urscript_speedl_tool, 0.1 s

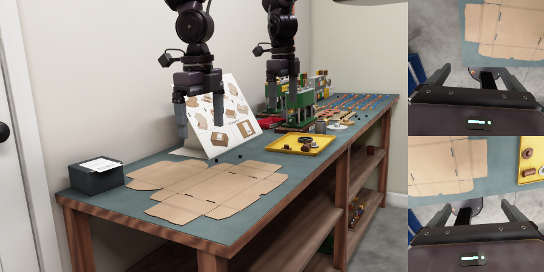R 221 173 1077, 0 100 0, 64 0 77, 110. L -15 173 790, 0 100 0, 64 0 77, 110. Base. Camera 397, -1 24 97, 100 6 0

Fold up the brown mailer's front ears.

speedl(in_tool([-0.001, 0.003, 0.115, 0.00, 0.00, 0.00]), a=5) # right
rq_move(0) # right
speedl(in_tool([0.000, -0.005, 0.110, 0.00, 0.00, 0.00]), a=5) # left
rq_move(0) # left
set_base([0.000, 0.000, 0.00])
